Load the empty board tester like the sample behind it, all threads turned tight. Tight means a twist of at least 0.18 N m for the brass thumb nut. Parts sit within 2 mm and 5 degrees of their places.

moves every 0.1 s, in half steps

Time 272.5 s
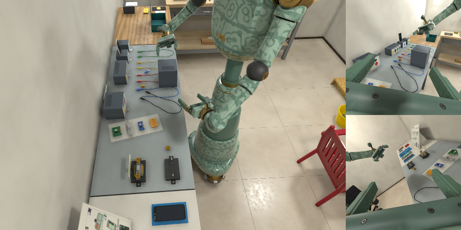C550 R485723566499512401408539506110e535664625 L515717461448512585585521549110e587668453

R500500500500500500466
R496492495503500501500 L508504499499500498500
R488482489506498504500 L519508500499498496500
R475466481511496509500 L532516500499496492500
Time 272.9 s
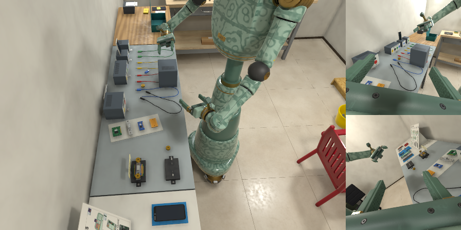C550 R484721565499514401408538506076e536663626 L516718461448513585585520549110e589669454

R462450471518496511500 L542522500499494490500
R453436461523494513500 L548524498499494490500
R448428459524494515500 L548526498501494489500
R443424458524492515500 L546526499500494487500
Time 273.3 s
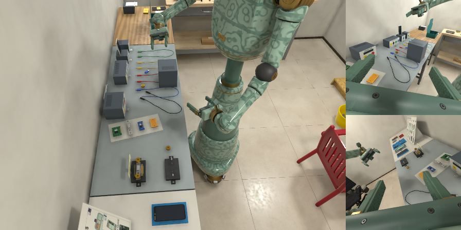C550 R473707556501531405404526507076e532658633 L527724461445518582584513553110e599672456

R444424460524490515500 L546526499498492488500
R447422461526490514500 L548526498499492490500
R449420462526490514500 L549526500501494489500
R451418462524488515500e430458494 L547524501501494489500
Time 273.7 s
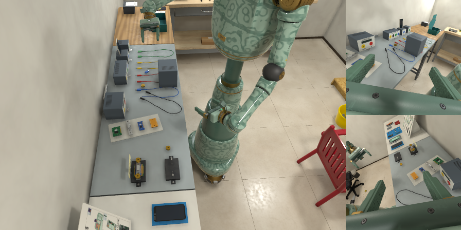C550 R462693549504547412401516504076e519649635 L536729461443523579582507557110e609674459

R452416464523486513500e429458484 L546526499499492490500
R454416465525486512500 L547526497499492490500
R457416466525486512500 L548526498501492489500
R457414468525486512500 L548526498501492489500
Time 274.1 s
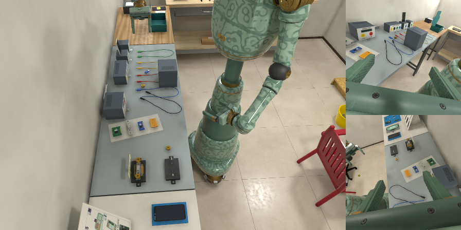C550 R451673540508565424400505494076e503639631 L547735460440528575578500563110e617675462

R458412470523484511500 L546526499499492490500
R460408469522482509500 L546524499499492490500
R462406469522482509500 L546524499501492489500
R462404471524482509500 L544524498501492491500
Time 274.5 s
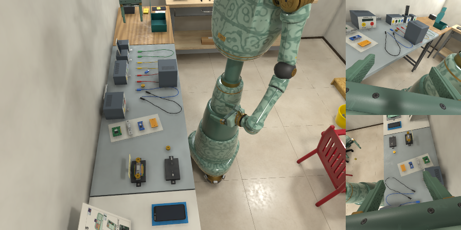C550 R442654534512577438402501482076e488628619 L557741460438533571574495567110e624675464

R463406472524482509500 L535520499500494494500
R466406474522482509500 L523512499499496496500
R470410474520482508500
R476426481516486505500 L503500501
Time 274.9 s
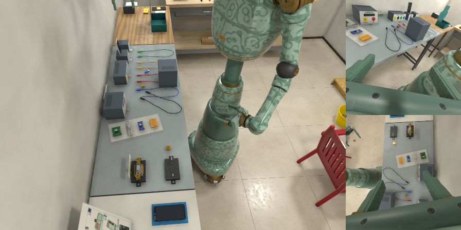C550 R436637529515586451405499470076e478611604 L561743460437535569572493569110e626674465

R483448487511490502500
R489470493507494502500
hold
hold
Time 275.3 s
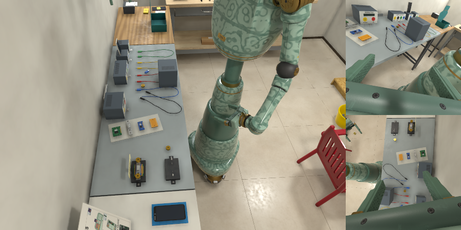C550 R433629527516589458406500465076e476603597 L561743460437535569572493569110e626674465

hold
hold
B501503500
B505511499
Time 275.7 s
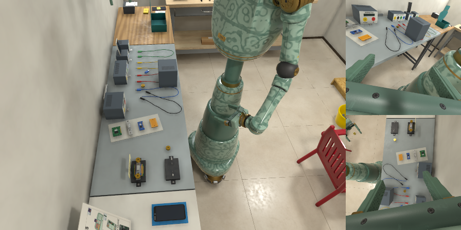C550 R433629527516589457406500465076e476603596 L561743460437535569572493569110e626674465

B511521497
B516531495
L501502489502500499500 B520540495
B523548494
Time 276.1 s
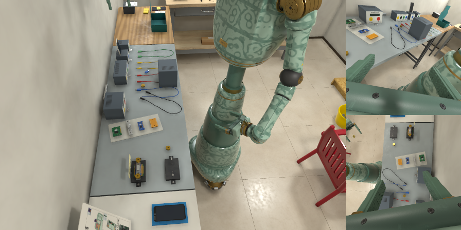C550 R434630512515589457406500467076e477603584 L560743444438535570573493568110e626674450

B526553493
B528556493
B529557493
B528557492
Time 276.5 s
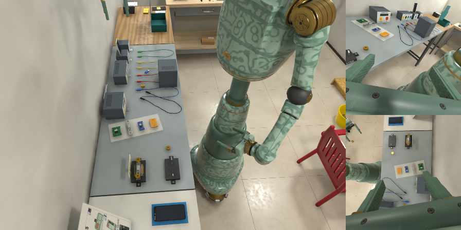C550 R435629489514589457405500469076e479603560 L560743417439535572574493566110e626674423

B527554493
B525549494
B521542495
B516534495
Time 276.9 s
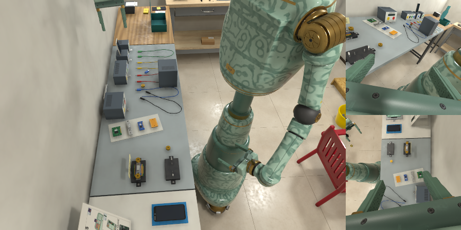C550 R435629470514589457405500470076e481603539 L559743397441534573576492565110e625674399

B512524497
B507514498
hold
L500498506
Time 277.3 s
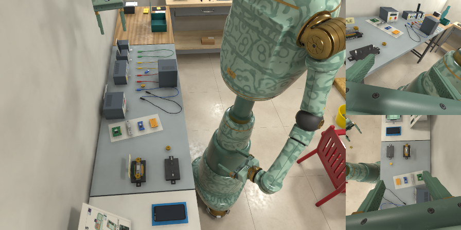C550 R435630463513589457404500471076e481603531 L558743389441534573576493565110e624674391

hold
hold
hold
hold
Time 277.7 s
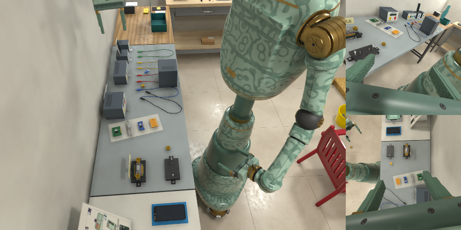C550 R435629464513589456404500471076e481603532 L558743390441535573576493565110e624674391

hold
hold
hold
hold
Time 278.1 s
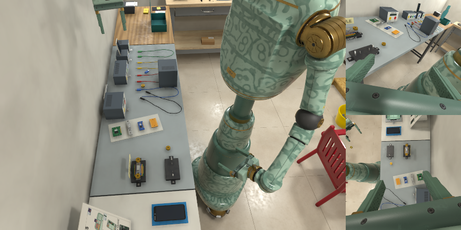C550 R435629464513589456404500471076e481603532 L558743390441535573576493565110e624674391

hold
R501502497 L500502500
R500508500e501504502 L500508500e502506495
R501516502e499508504 L500516500e506514492
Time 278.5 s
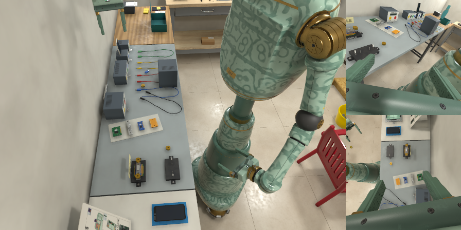C550 R435631464513589456404500471076e481604532 L558744390441535573576493565110e624675391

R501522502e499516504 L502522499e508522493
R502526499e501522502 L501526502e507526496
R502532499e501528502 L500532500e506532494
R500538500e501534502 L500540500e504538492
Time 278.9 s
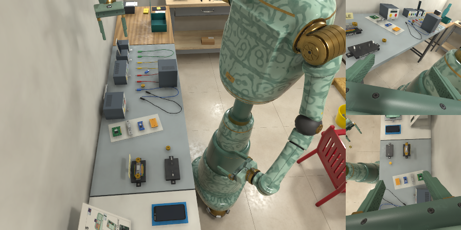C550 R435638464513589457404500471076e481608533 L558751390441535573576493565110e625680389

R500546500e501538502 L500546500e499540492
R500552500e501542504 L500550500e493540492
R501548502e501540504 L500548500e496540493
R501544502e501540502 L502544499e501540496
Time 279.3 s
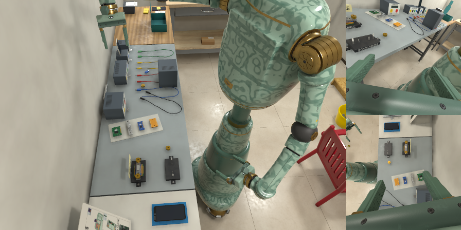C550 R435648464513589457404500471076e482617533 L558761390441534573576493565110e624689387

R502540499e501538502 L502540499e503540497
R502540499e501538502 L502540499e503540497
R501540502e501538502 L500542500e503540497
R500540500e500540500 L500542500e503542497
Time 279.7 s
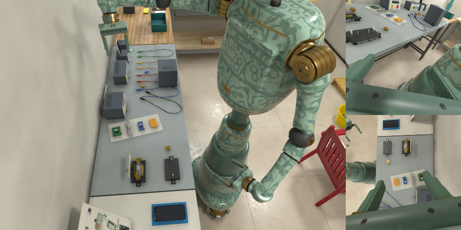C550 R435657464513589457404500471076e482625534 L559770390441535573576493565110e625698387

R500542500e500540500 L500542500e501542497
R502540499e500540500 L501540502e504542499
R502542499e499540503 L501542502e501542497
R500540500e498540501 L503540501e503540497
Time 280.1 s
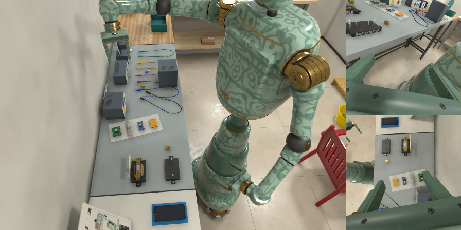C550 R435666464513589456404500471076e481634534 L559779390441535573576493565110e625707386

R501540502e498540501 L500538500e503540497
R500542500e499540503 L500542500e499540496
R500540500e498538501 L500540500e501540497
R500540500e498540501 L502542499e501540497
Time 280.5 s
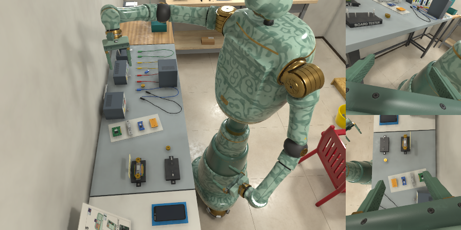C550 R435675464513589456404500471076e481642534 L558788390441535573576493565110e625715385

R502540499e499540503 L502542499e501540497
R502540499e499540503 L500540500e501540497
R501540502e499540503 L500538500e503540497
R501540502e498540501 L500540500e504540499
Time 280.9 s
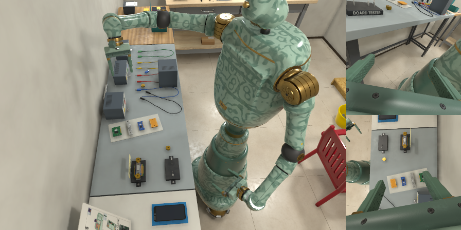C550 R435683464513589456404500471076e481651535 L559796390441535573576493565110e626724385

R500542500e498542501 L500544500e499542498
R500542500e496542501 L501542502e501542497
R500542500e497540503 L500540500e503540497
R500542500e497542503 L502542499e501540497
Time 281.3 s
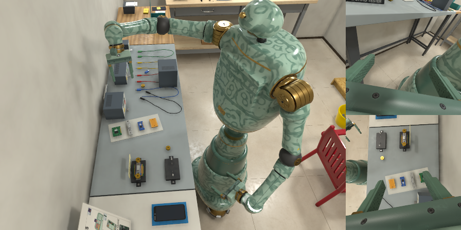C550 R435693464513589457404500471076e480660535 L559806390441535573576493565110e626733384

R503542501e496542501 L502542499e501542497
R502542499e497542503 L501542502e501542497
R500540500e496540501 L501540502e503540497
R500538500e496540501 L500540500e501540497
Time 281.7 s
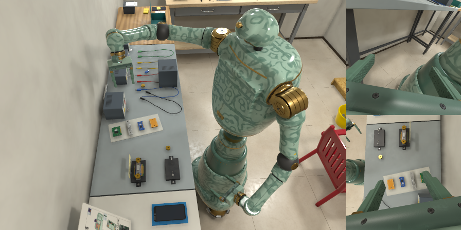C550 R435702464513589456404500471076e480669536 L559815390441535573576493565110e626741384

R501540502e497542503 L502540499e501540497
R501542502e497542503 L500540500e501540496
R500540500e494540502 L500540500e502540495
R500540500e494542502 L500542500e501542496
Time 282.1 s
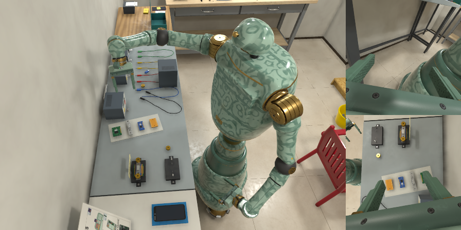C550 R435711464513589456404500471076e479678537 L559824390441535573576493565110e627750383

R502542499e494544502 L502542499e501540497
R502542499e495542504 L500542500e499540496
R500542500e495542504 L500540500e501540496
R501542502e495542504 L500540500e501540496
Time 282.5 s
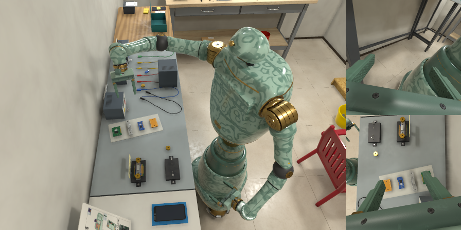C550 R435719464513589456404500471076e478687538 L559832390441535573576493565110e627758382

R503538501e495540504 L500540500e502538495
R502534499e494540502 L500538500e504538494
R500532500e492538503 L500532500e511536494
R501526502e494534502 L500526500e511532494
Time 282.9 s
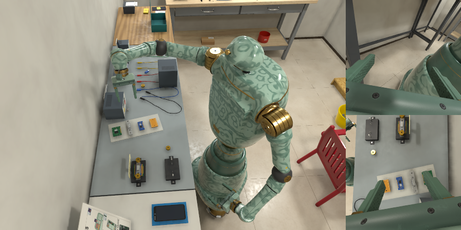C550 R435727464513589456404500471076e477696539 L559840390441535573576493565110e628766381

R503518501e497524503 L500520500e507522496
R503512501 L502512499e502512495
L502506499e499504496
Le497500497
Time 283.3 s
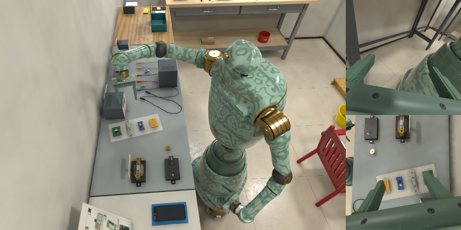C550 R435729464513589456404500471076e476699540 L559843390441535573576493565110e629770380

hold
hold
L501500502
hold
R500506500e497504499 L501506502e501504496
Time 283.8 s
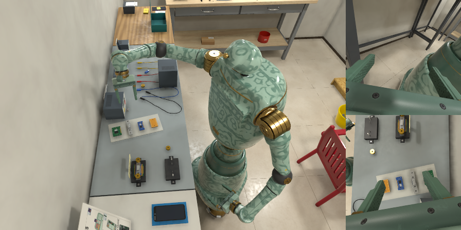C550 R435730464513589456404500471076e476699540 L559843390441535573576493565110e629769380

R500520500e496516501 L502520499e501514491
R499538498e494534502 L502536499e500528487
R497550499e492546503 L500548500501500497500e494538489
R498554501499500498500e493548504 L500554500e490542491
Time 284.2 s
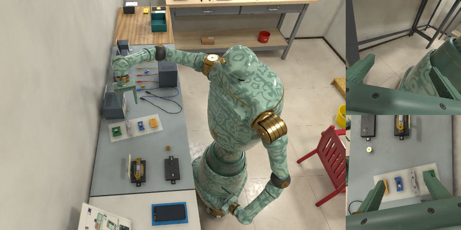C550 R435737464513589457404500471076e475705540 L559850390441535573576492565110e628775378

R501550502e493548504 L500550500e493542492
R502544499e493548504 L500544500e497540492
R502542499e493546504 L500542500e499538492
R501540502e493544504 L501540502e499536492
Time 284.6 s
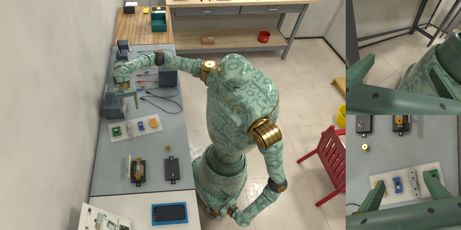C550 R435749464514589456404501471076e474716541 L559861390442535573576492564110e627783376

R501538502e493542504 L500538500e500534494
R503534501e493540504 L502536499e501534491
R503524501501500502500e491538505 L499526498e509530489
R503508501e494524502 L499512498499500503500e509516490
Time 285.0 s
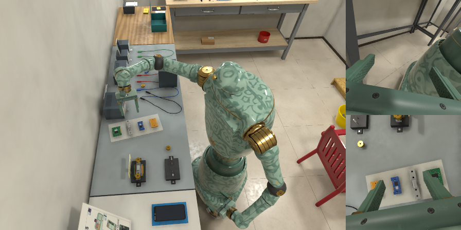C550 R435755464513589457404500471076e472724543 L559867390442535573576492564110e627790374

Re498508501
hold
hold
L499500503
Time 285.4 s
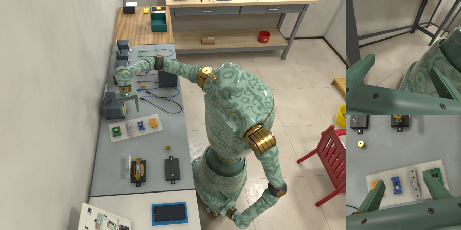C550 R435754464513589457404500471076e472725543 L559868390441535573576493565110e628791373

R499502498
R492508496
R478520493
R461538486
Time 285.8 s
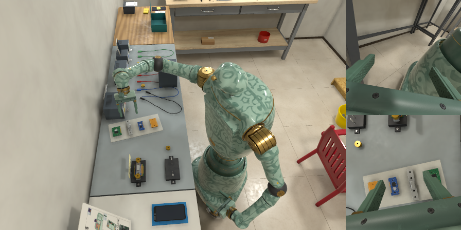C550 R432757463513589457404500471076e471726541 L558868390441535573576493565110e628791373

R446550478501500502500
R438558474
R437562475
R442566478498500501500
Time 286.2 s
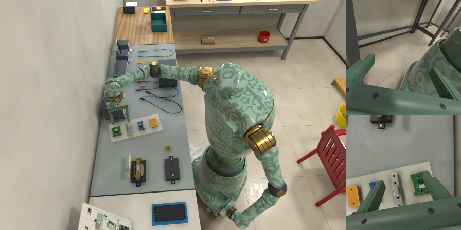C550 R421768459513589457404500471076e467729530 L558868390441535573576493565110e628791373

R446566478497502499500
R463556485
R483540493
R496522499
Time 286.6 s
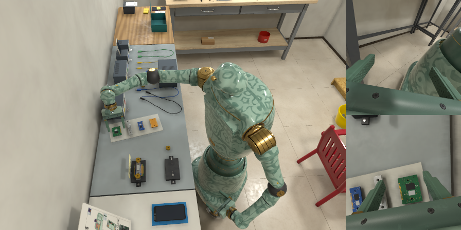C550 R413780455514589456404501471076e465733521 L558868390441535573576493565110e628791373

hold
hold
hold
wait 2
R497508499500498500485
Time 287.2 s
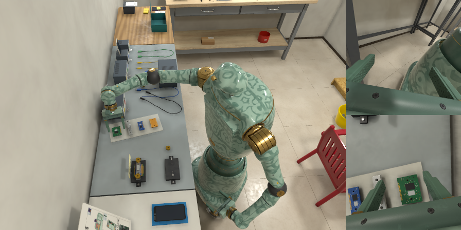C550 R413781455514589456404500471076e465734521 L558868390441535573576493565110e628791373

R496518499
R495530498501500502500
R497536497
R497532499
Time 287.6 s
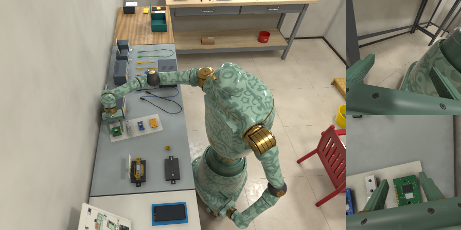C550 R412788455513589456404500471061e465737519 L558868390441535573576493565110e628791373

R500524500
R501518502
R501516502
R500508500
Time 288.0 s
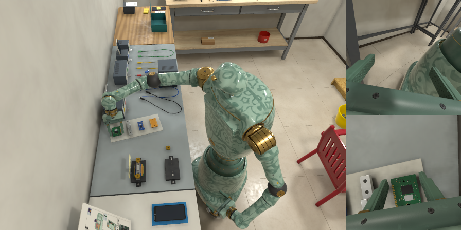C550 R412792455513589456404500471061e466739518 L558868390441535573576493565110e628791373

hold
hold
hold
hold
R500500500500500500460
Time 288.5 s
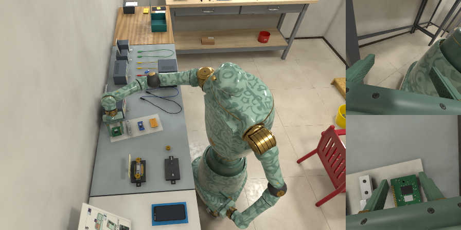C550 R412792455513589456404500471061e466739518 L558868390441535573576493565110e628791373

R500500500500500500460
R502498499500500500460
R503498501500500500490
R501496502500500500490
